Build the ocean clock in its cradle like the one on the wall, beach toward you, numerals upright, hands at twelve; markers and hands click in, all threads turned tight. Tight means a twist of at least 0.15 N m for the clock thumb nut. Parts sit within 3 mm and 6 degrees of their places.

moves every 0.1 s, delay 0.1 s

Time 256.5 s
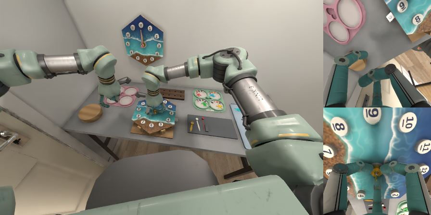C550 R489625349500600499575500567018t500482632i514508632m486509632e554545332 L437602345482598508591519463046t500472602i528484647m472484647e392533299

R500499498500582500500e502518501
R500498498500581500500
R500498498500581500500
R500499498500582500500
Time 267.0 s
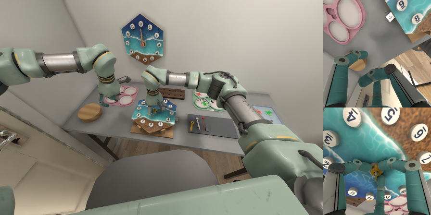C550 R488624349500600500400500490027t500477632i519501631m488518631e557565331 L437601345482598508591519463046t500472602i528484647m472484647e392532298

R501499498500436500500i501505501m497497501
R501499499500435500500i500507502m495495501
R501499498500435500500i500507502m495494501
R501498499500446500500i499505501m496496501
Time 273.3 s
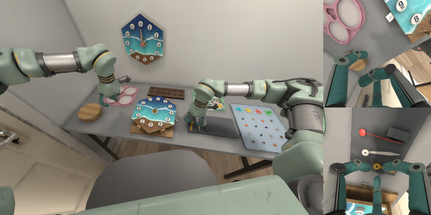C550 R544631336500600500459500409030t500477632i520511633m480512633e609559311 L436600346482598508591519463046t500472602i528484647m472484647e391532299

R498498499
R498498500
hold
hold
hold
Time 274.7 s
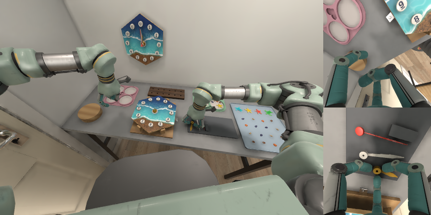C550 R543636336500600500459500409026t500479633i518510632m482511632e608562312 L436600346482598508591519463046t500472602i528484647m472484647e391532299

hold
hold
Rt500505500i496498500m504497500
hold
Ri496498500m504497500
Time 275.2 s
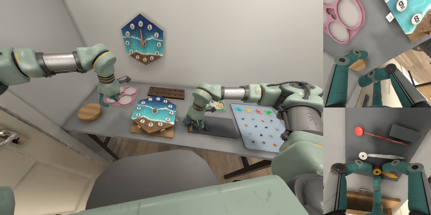C550 R543636336499600500459500409023t500481633i518510633m483510633e608562312 L436600346482598508591519463046t500472602i528484647m472484647e391532299

Rt500504500i496498500m504498500
Ri496498500m504498500
Rt500504500i496498500m504498500
Rt500501500i498499500m501500500
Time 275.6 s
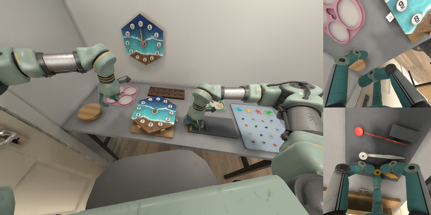C550 R543636336499600500459500409014t500485633i514508633m487507633e608562312 L436601346482598508591519463046t500471602i528484647m472484647e391532299

Rt500501499i497499498m503499498
Rt500503497i495497496m506497496
hold
R500497499
R500494499m505497497
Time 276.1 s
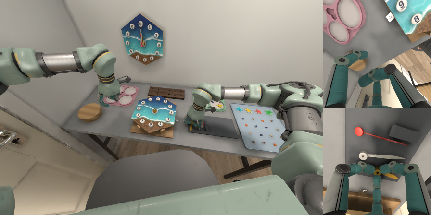C550 R543637336500600500459500409012t500486632i513507632m488507632e608562312 L436601346482598508591519463046t500472602i528484647m472484647e391532299

R500489499500499500500t500502499
R499484499500497500500
R499477499500486500500
R499468499500470500500
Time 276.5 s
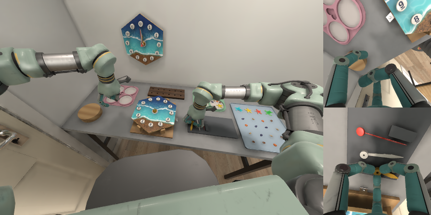C550 R543634336499600500460500408012t500486632i513507632m488507632e608561312 L436600346482598508591519463046t500471602i528484647m472484647e391532299

R497461499500453500500
R493457501501443500500
R485459502500438499500
R475465505500436499500
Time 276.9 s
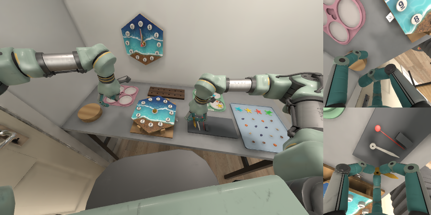C550 R543624336499600500500500400012t500486632i513507632m488507632e608553312 L436600346482598508591519463046t500472602i528484647m472484647e391532299

R467475507500435499500
R460484509500435500500
R457491509500435500500
R455496510500435501500
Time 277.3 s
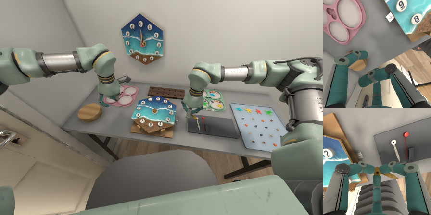C550 R534615338500600500564500423012t500486632i513507632m488507632e600544318 L436600346482598508591519463046t500471602i528484647m472484647e391532299

R455498510500435501500
R455498510500435501500
R455498510500435500500
R455498510501434500500
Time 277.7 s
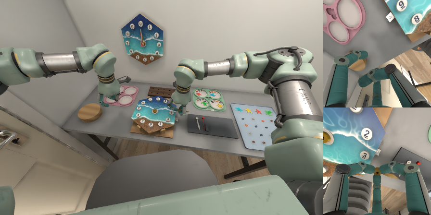C550 R520614342500600499599500484012t500486632i513507632m488507632e587540324 L436601346482598508591519463046t500471602i528484647m472484647e392532299

R455499510501434500500
R455499509500435501500
R455499509500435501500
R456499509500436501500
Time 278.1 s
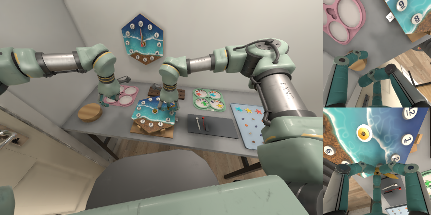C550 R506614345500600500585500552012t500486632i513507632m488507632e572537329 L437601346482598508591519463046t500472602i528484647m472484647e392532298

R461499509501443501500
R468500507501455500500
R479500504501471500500
R489500502500484500500
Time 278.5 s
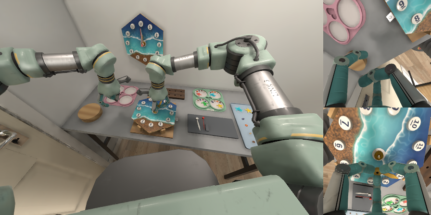C550 R493614349500600500537500593012t500486632i513507632m488507632e559535331 L437601345482598508591519463046t500471602i528484647m472484647e392532298

R496499500
hold
hold
hold
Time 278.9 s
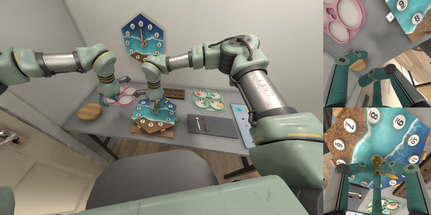C550 R490615349500600500524500597012t500486632i513507632m488507632e555535331 L437601345482598508591519463046t500472602i528484647m472484647e392532298

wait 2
R502499499
hold
R502499498
hold
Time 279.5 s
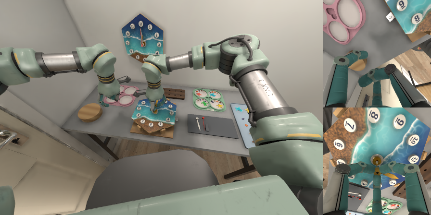C550 R490615349500600500524500597012t500486632i513507632m488507632e555535331 L437601345482598508591519463046t500472602i528484647m472484647e392532298

hold
R501499499
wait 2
R498501498500502500500
R496503497500503500500
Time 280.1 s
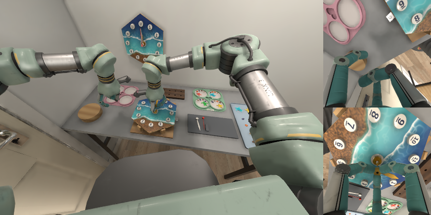C550 R490615349500600500524500597012t500486632i513507632m488507632e556535331 L437601345482598508591519463046t500472602i528484647m472484647e392532298

R495504497500503500500
R497504498
R499504498
R500504498
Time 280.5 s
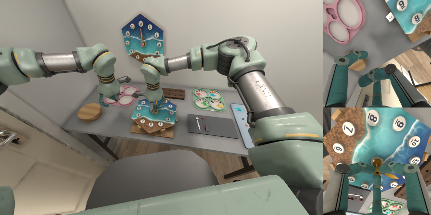C550 R489616349500600500527500596012t500486632i513507632m488507632e554536331 L437601345482598508591519463046t500471602i528484647m472484647e392532298

R501505498
R501505499
R501505499
R500504499
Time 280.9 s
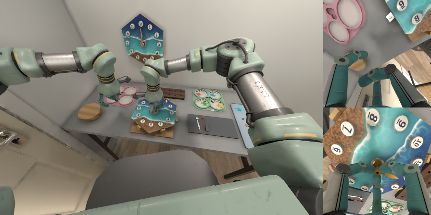C550 R489618349500600500527500596012t500486632i513507632m488507632e554538331 L437601345482598508591519463046t500472602i528484647m472484647e392532298

R500502499
hold
hold
hold
hold
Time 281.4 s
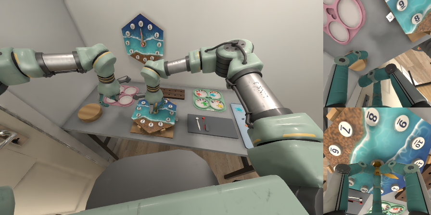C550 R489619349500600500527500596012t500486632i513507632m488507632e554538332 L437601345482598508591519463046t500471602i528484647m472484647e392532298

R501499499
R501500498
R501501498
R501502498
R501502499
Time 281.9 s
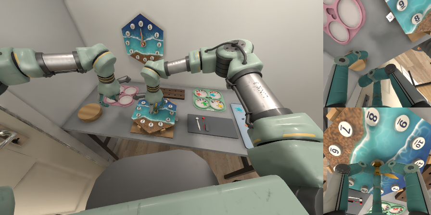C550 R489619349500600500527500596012t500486632i513507632m488507632e554539332 L437601345482598508591519463046t500471602i528484647m472484647e392532298

R501502499
hold
hold
hold
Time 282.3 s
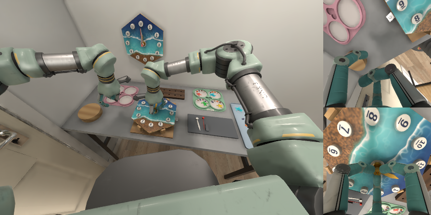C550 R489620349500600500527500596012t500486632i513507632m488507632e554539332 L437601345482598508591519463046t500472602i528484647m472484647e392532298

hold
R501501499
R501503499
hold
hold
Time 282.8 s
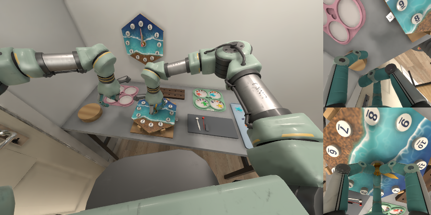C550 R489621349500600500527500596012t500486632i513507632m488507632e554540332 L437601345482598508591519463046t500471602i528484647m472484647e392532298

hold
hold
Rt500501499i498499499m502498498
Rt500501500i499500500m501500500
Rt500499500i501501500m499501500
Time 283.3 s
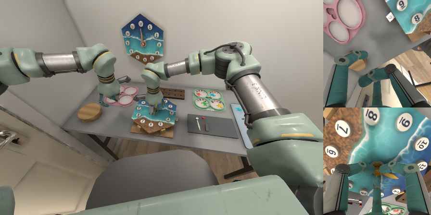C550 R489622349500600500527500596012t500486632i513507632m488507632e554540332 L437601345482598508591519463046t500471602i528484647m472484647e392532298

Rt500497500i503501500m498502500
Rt500496500i504502500m496502500
Rt500496500
hold
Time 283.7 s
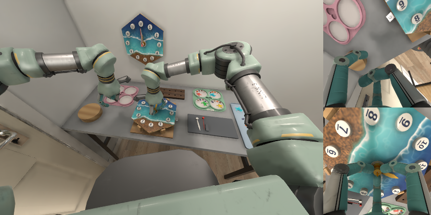C550 R489622349500600500527500596018t500483632i515508632m486508632e554540332 L437601346482598508591519463046t500472602i528484647m472484647e392532298

Rm499501500
R500497498i500501500m499501500
R500495499
R500492499
R501490500
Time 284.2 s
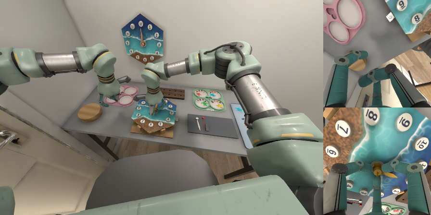C550 R489621349500600500527500596023t500481632i517510632m483510632e554540332 L437601345482598508591519463046t500471602i528484647m472484647e392532298

R501491500
hold
R501496499
hold
